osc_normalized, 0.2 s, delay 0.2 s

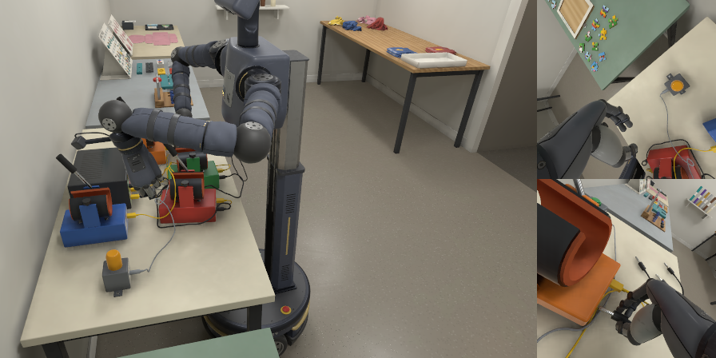R 273 -358 841, 14 9 -99, -13 -99 -11, 10, tips 15 28 124, 26 52 126, 6 54 125, -10 43 56, -22 42 51. L 441 372 1133, -24 -63 -74, 14 -78 61, 29, tips 15 -25 124, 23 -68 126, 6 -69 125, -10 -40 66, -22 -39 59. Base. Camera 457 1328 1711, -30 -80 -52, -94 33 4

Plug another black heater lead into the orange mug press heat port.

[0.029, -0.001, 0.003, 0.000, 0.000, 0.000, 1.00, 0.000, 0.000, 0.000, 0.000, 0.000, 0.000, 0.000, 0.000, 0.000, 0.000, 0.000, 0.000, 0.000, 0.000, 0.000, 0.000, 0.000, 0.000, 0.000, 0.000, 0.000, 0.40, 0.000, 0.000, 0.000, 0.000, 0.000, 0.000, 0.000, 0.000, 0.000, 0.000, 0.000, 0.000, 0.000, 0.000, 0.000, 0.000, 0.000, 0.000]
